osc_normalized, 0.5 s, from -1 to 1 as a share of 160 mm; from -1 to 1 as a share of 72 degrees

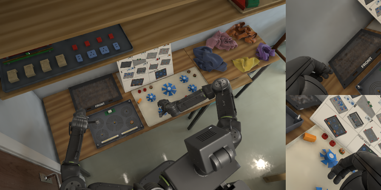R 473 -186 89, 0 2 -100, 97 -23 0, 34, tips 13 16 104, 20 63 106, 5 63 105, -8 33 55, -17 33 50. L 599 278 283, 0 0 -100, -97 26 0, 81, tips 13 10 103, 18 -89 104, 3 -90 105, -11 -90 102, -24 -88 86. Base. Camera 102 289 1362, 36 -30 -88, -57 -82 4

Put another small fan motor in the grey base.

[-0.173, -0.706, 0.011, -0.003, -0.003, -0.175, 0.16, 0.000, 0.000, 0.000, 0.000, 0.000, 0.000, 0.000, 0.000, 0.000, 0.000, 0.000, 0.000, 0.000, 0.000, 0.000, 0.000, -0.002, 0.000, 0.000, 0.000, 0.000, -1.00, 0.000, 0.000, 0.000, 0.000, 0.000, 0.000, 0.000, 0.000, 0.000, 0.000, 0.000, 0.000, 0.000, 0.000, 0.000, 0.000, 0.000, 0.000]
